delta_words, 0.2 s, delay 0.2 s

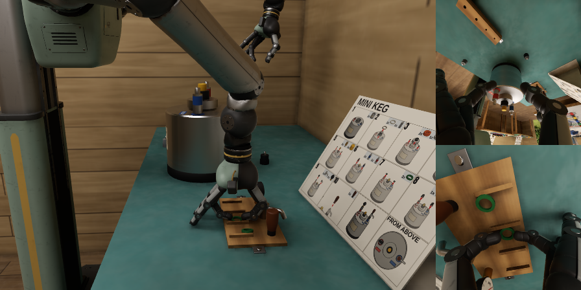R 42 380 705, -1 100 1, -100 -1 9, 18, tips 0 -20 128, 23 94 137, 0 16 130, -23 92 138. L 157 41 1297, -23 93 -27, 76 -1 -65, 41, tips 0 30 145, 23 -103 129, 0 -28 146, -23 -102 130. Base. Camera 388, 0 28 96, 100 0 0

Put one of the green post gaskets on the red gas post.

R up 8 close 15t500503499i500497502m500495498r500501500 L right 0t500500500i500500500m500500500r500500500 B500500500
